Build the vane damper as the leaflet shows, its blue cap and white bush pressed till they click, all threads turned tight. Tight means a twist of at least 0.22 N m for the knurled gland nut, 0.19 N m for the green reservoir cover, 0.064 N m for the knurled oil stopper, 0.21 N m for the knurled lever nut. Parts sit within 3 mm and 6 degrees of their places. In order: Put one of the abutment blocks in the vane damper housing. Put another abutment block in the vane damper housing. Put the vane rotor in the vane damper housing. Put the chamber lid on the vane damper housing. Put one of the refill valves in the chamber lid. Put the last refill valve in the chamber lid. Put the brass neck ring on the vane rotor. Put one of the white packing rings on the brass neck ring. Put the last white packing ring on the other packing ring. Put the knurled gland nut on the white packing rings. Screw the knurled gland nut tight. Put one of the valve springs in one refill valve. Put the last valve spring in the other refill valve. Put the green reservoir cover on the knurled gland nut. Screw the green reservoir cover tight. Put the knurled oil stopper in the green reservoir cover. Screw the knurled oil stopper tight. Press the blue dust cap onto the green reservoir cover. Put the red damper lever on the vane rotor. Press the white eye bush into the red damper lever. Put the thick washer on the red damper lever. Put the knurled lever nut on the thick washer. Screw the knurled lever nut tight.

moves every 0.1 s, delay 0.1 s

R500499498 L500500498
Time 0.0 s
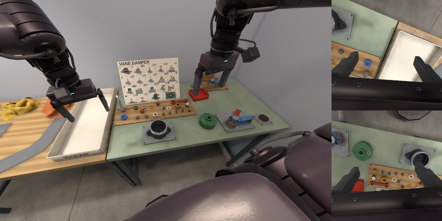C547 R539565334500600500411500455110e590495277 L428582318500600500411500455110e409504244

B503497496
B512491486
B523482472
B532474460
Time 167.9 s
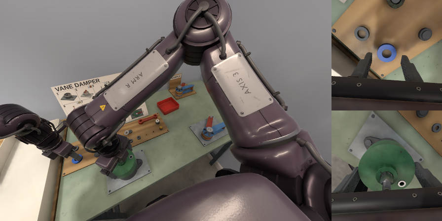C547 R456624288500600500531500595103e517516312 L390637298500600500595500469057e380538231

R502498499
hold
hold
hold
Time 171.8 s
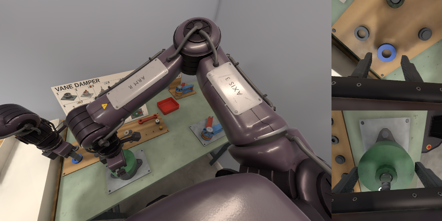C547 R456625288500600500559500419110e517523316 L390637298500600500595500469057e380538231

R501499500500445500500
R501499500500445500500
R501499499500445500500e497487489
R502499499500446501500
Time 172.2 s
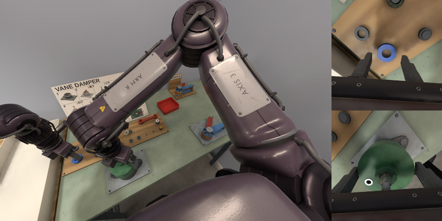C547 R456625288500600500599500490110e516516312 L390637298500600500595500469057e380538231

R502500500500446501500e497486487
R501500500500446500500
R501499499500445500500
R501499499500445500500e497488485
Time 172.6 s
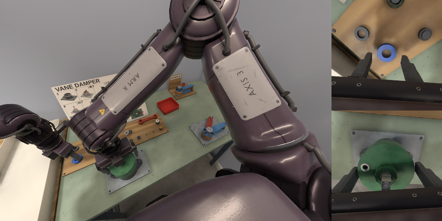C547 R456625288500600500574500567110e515510306 L390637298500600500595500469057e380538231

R502499500500446500500
R502499500499446500500e496489483
R501499500499445501500
R501499499500445501500e497496493
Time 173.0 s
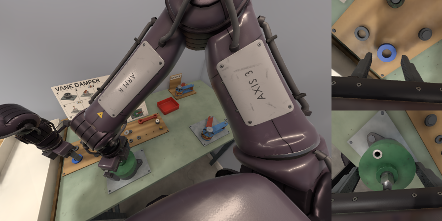C547 R456624288500600500500500600110e514504299 L390637298500600500595500469057e380538231

R501499499500446500500e498502503
R501500500500446500500e499503504
R501500500500446500500e499501500
R502499500500445500500e499501499
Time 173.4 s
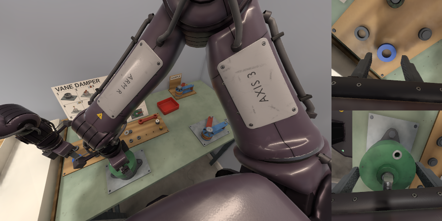C547 R455625288500600500425500566110e513503297 L390637299500600500595500469057e380538231

R502499499500447500500e499500499
R502499499500457501500e499502503
R501500500500469500460
R501500500500484500460
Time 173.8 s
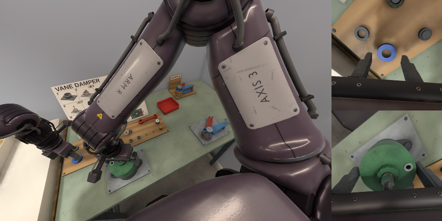C547 R456625288500600500400500496110e513503297 L390637298500600500595500469057e380538231

R501499499500495500460
hold
R501499500500500500460
R503500500500500500490
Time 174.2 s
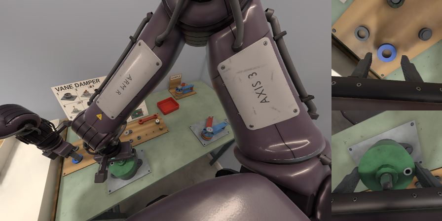C547 R455625288500600500402500481103e513503296 L390638298500600500595500469057e381538231

R503500500500501500490
R503500500500501500490
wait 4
R502500500500512500500
R502500500500525500500
R503500500500539500500
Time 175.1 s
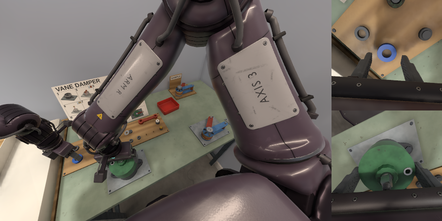C547 R456625289500600500401500488103e513503297 L391638299500600500595500469057e381538231

R503500500500550500500
R503500500500554500500
R503500500500555500500
R503500500500555500500
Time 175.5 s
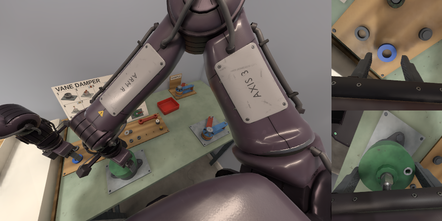C547 R456625288500600500416500555103e515508304 L391638299500600500595500469057e381538231

R503500500500555500500
R503500499500555500500e502514512
R503500499500555500500
R503500499500555500500
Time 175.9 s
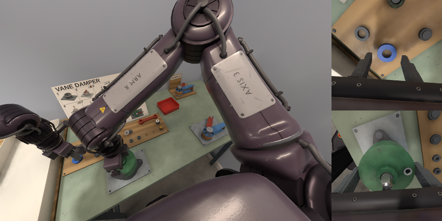C547 R456625288500600500486500599103e516514310 L391637298500600500595500469057e381538231

R503500499500555500500
R503500499500555500500
R503500499500555500500e501514509
R503500499500555500500
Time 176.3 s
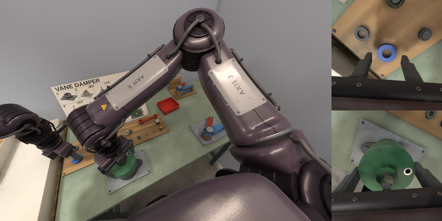C547 R455625288500600500564500577103e517521315 L391637298500600500595500469057e381538231

R503500499500554500500
R503500499499554500500
R503500499499555500500e500514506
R503500499499555500500e499507502
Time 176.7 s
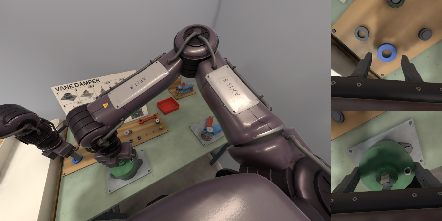C547 R456625289500600501600500504103e518528319 L391637298500600500595500469057e381538231

R502500499500555500500e499503501
R502500499500555500500e499504501
R502500499500554500500e499501500
R502500499500554500500e499500500
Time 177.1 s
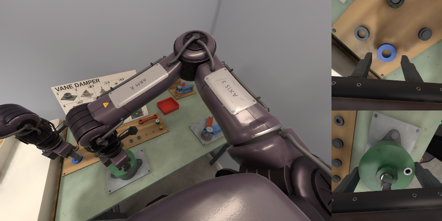C547 R456625289500600500569500427103e518530320 L390637298500600500595500469057e380538231

R502500499500555500500e499496498
R502500499500555500500
R502500499500552500500e500511504
R502500499500542500500
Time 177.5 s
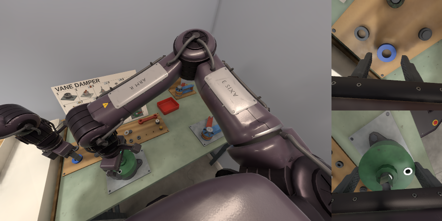C547 R456625289500600500492500400103e517530320 L390637298500600500595500469057e380538231

R502500499500531500510
R502500499500517500500
hold
hold
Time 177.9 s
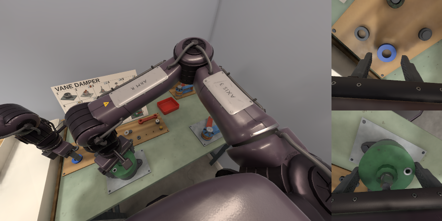C547 R456625288500600500446500416103e518533321 L390637298500600500595500469057e381538231

hold
R501499500
R501499500500498500500
R501499500500488500500
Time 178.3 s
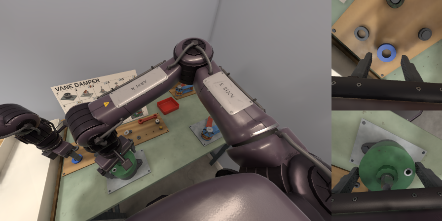C547 R456625288500600500446500416110e517533321 L390637298500600500595500469057e380538231

R501499499500476500500e499492497
R501499499500462500500
R501499499500451500500
R502500499500446500500e499487494
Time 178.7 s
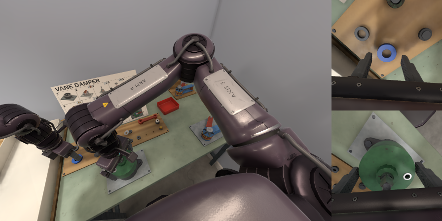C547 R456625288500600500479500402110e517530320 L390637298500600500595500469057e380538231

R502500500500445501500
R501499500500445500500e499485493
R501499499500445500500
R501499499500445500500e498486491
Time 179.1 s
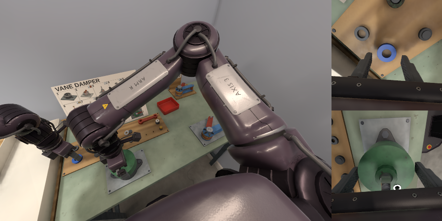C547 R456625288500600500558500419110e517524317 L390637298500600500595500469057e380538231

R501499500500446500500
R501499500500446500500e498485490
R502500499499445500500
R502500499499446500500
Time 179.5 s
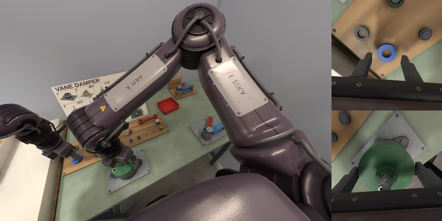C547 R455625289500600501599500490110e516518313 L390637298500600500595500469057e380538231

R501499500500446501500e498486487
R501499500500445501500
R502499499500445500500
R502499499500446500500e496487485
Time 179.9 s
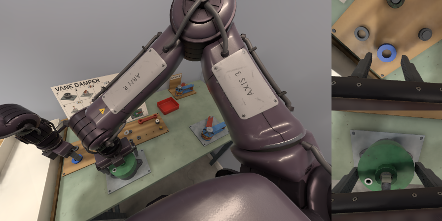C547 R456625288500600500574500567110e515511307 L390637298500600500595500469057e380538231

R501499500500446501500
R501499500500445501500
R502500499500445500500e494489483
R502500499500446500500e494492486
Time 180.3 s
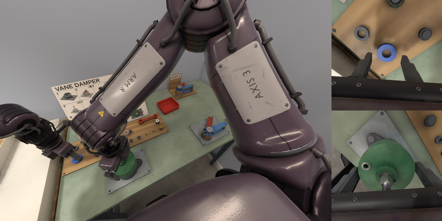C547 R456625289500600500499500600110e514506301 L390637298500600500595500469057e380538231

R501499499500446500500e497497494
R501499500500445500500e499501501
R501499500499445500500e499503503
R501499500499445500500e499501501
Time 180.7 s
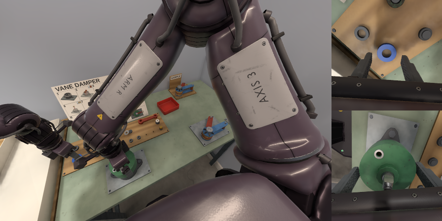C547 R456625289500600500425500566110e513503297 L390637299500600500595500469057e380538231

R502500500500447500500e499502501
R502500499500457501500
R501499499500470500460
R501499500500484500460
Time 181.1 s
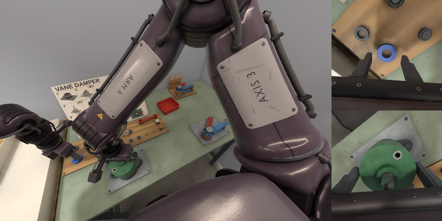C547 R456625288500600500400500495110e513503297 L390637298500600500595500469057e380538231

R501499500500495500460
hold
hold
R503500499500500500490
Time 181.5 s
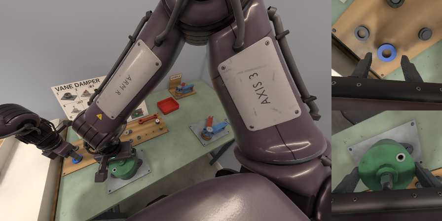C547 R455625289500600500402500481103e513502295 L390637299500600500595500469057e381538231

R503500499500500500490
R503500499500500500490
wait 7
R503500499500512500505
R503500499500526500500
R503500499500539500500
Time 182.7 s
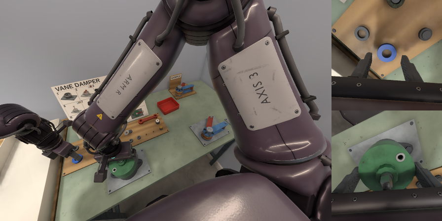C547 R456625289500600500401500488103e513503296 L391637298500600500595500469057e381538231

R503500499500550500500
R503500499500554500500
R503500499500555500500
R503500499500556500500
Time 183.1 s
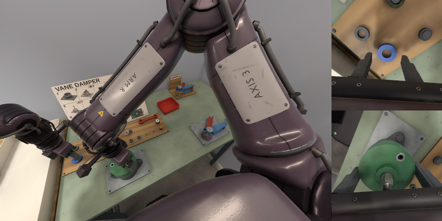C547 R456625288500600500416500554103e515507303 L391637298500600500595500469057e381538231

R503500499500556500500e501514514
R503500499500555500500
R503500499500555500500
R503500499500556500500
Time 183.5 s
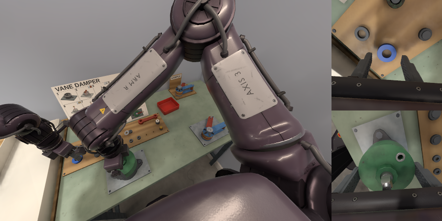C547 R456625288500600500485500599103e516513309 L391637298500600500595500469057e381538231

R502500499500556500500e501516511
R502500499499555500500
R502500499499555500500
R502500499499555500500e501515509
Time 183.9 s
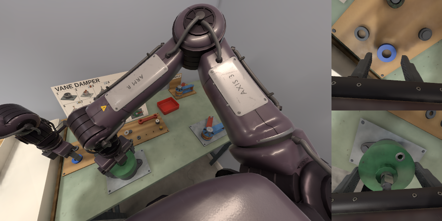C547 R455625288500600501564500577103e517520315 L391637298500600500595500469057e381538231

R502500499499554500500
R502500499500554500500
R502500499500555500500
R502500499500555500500e500514507
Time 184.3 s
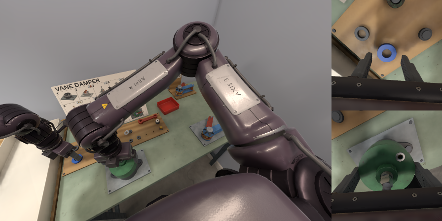C547 R456625288500600501600500503103e517526318 L390637298500600500595500469057e381538231

R503500499500554500500e499503501
R503500499500554500500e500500500
R503500499500554500500e500501500
R503500499500554500500e500502501
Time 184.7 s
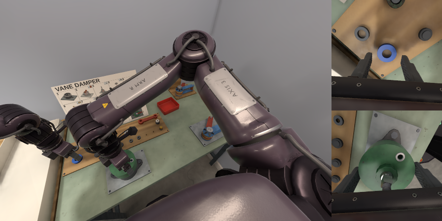C547 R456625288500600500569500428103e517529320 L391637298500600500595500469057e381538231

R503500499500554500500e499501500
R503500499500555500500e499499499
R503500499500553500500
R503500499500542500500
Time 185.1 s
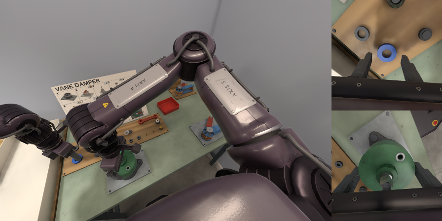C547 R456625288500600500492500400103e518529320 L391637298500600500595500469057e381538231

R503500499500530500510e499506502
R503500499500516500500
R503500499500505500500
hold
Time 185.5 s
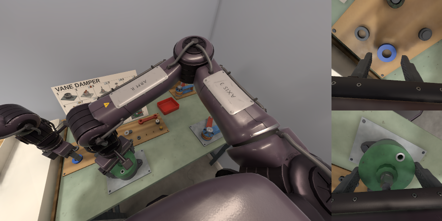C547 R456626288500600500446500416103e518532321 L391638298500600500595500469057e381538231

hold
hold
R500499499500498500500
R500499499500488500500
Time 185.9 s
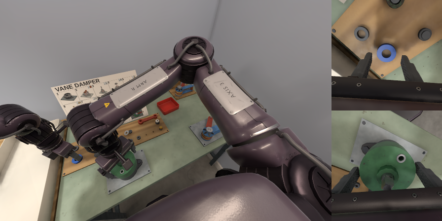C547 R456626288500600500446500416110e517532321 L390637298500600500595500469057e380538231

R501500500500475500500
R502500500500460500500
R502499500500449500500e499486494
R501499499500445500500
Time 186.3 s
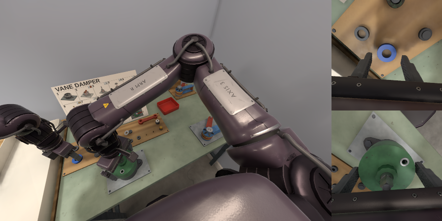C547 R456626288500600500480500402110e517530320 L390638298500600500595500469057e380538231

R501499499500444500500
R501499499500443501500e499485491
R502500500500443500500
R502499500500444500500
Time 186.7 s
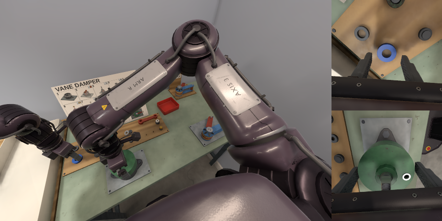C547 R456626288500600500561500421110e517523316 L390637298500600500595500469057e380538231

R501499499500444500500e498485490
R501500500500443501500
R501499499500444500500e497485488
R502499499500444500500
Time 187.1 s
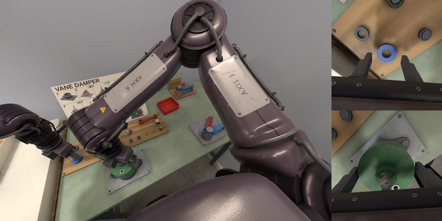C547 R456626289500600500600500496110e516517312 L390637298500600500595500469057e380538231

R502499500500444500500e497486487
R501499500499444500500
R501499500499443500500e496487485
R501500499500444501500
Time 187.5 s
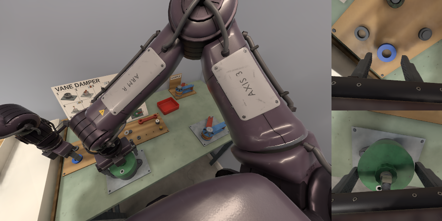C547 R456625288500600500568500574110e515510306 L390637298500600500595500469057e380538231

R501499499500444501500
R502499499500444500500e495488482
R502499500500444500500e496493489
R501500500500443500500e498499498
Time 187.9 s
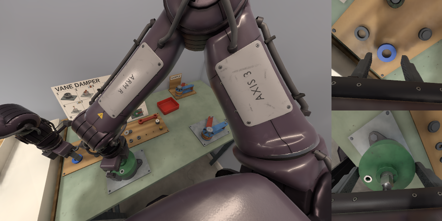C547 R456625288500600500488500599110e513504298 L390637298500600500595500469057e380538231

R501500500499443500500e499501500
R502500500499444500500e499502501
R502499499500444501500e500502503
R501499499500444501500e499501500
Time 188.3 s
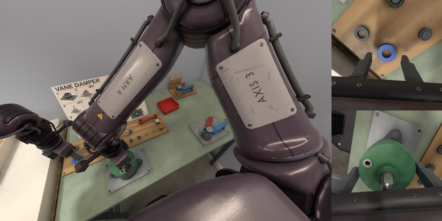C547 R456625289501600500416501555110e513504297 L390637298500600500595500469057e380538231

R501499499500446500500e498502500
R501499499500456500500
R501500500500468500495
R502500500500483500500
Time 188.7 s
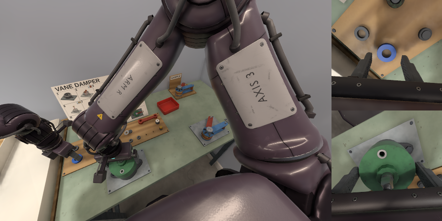C547 R456625288500600500402500479110e513503297 L390637298500600500595500469057e380538231

R502499499500495500500
hold
R501499500500500500495
hold
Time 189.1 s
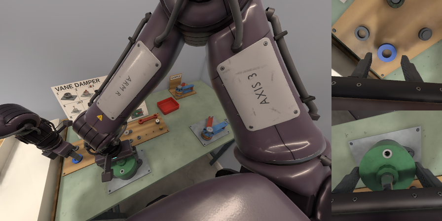C547 R456625288501600500407500464105e512503295 L390637298500600500595500469057e381538231

R502499500500500500495
hold
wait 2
R502499500500512500500
R502500500500525500500
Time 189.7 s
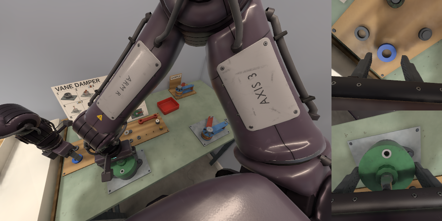C547 R456625288500600500406500466103e513503296 L390637299500600500595500469057e381538231

R502500500500539500500
R502500500500549500500
R503500500500553500500
R503500500500554500500
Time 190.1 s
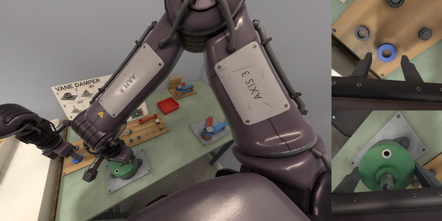C547 R455625288500600500404500529103e514506301 L391637299500600500595500469057e381538231

R503500500500554500500
R503500500500554500500
R503500500500554499500e501513512
R504500500500554499500
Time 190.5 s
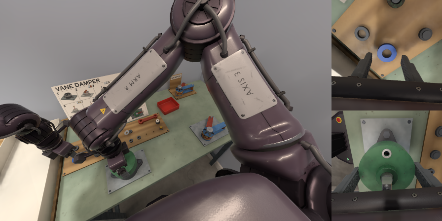C547 R455625288499600500457500590103e516513309 L391637298500600500595500469057e381538231

R504500500500554499500
R504500499500555499500
R504500499500555500500
R504500499500554500500e500514509
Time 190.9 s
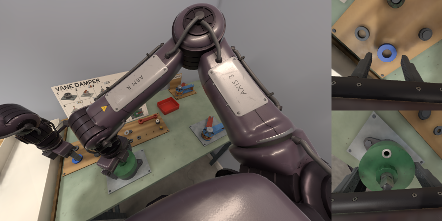C547 R455626289499600500538500592103e517519314 L391637298500600500595500469057e381538231

R504500499499554499500e500513507
R503500498499554499500
R503500498500554500500
R503500498500554500500
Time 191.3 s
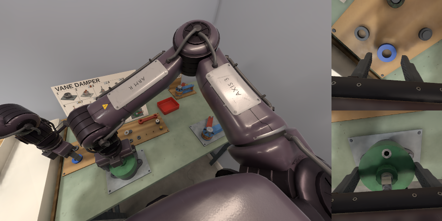C547 R456625289500600500594500534103e517525317 L391637298500600500595500469057e381538231

R503500498499554500500e501514507
R503500498499552500500e500506503
R502500498500542500500e499499499
R502500498500531500500
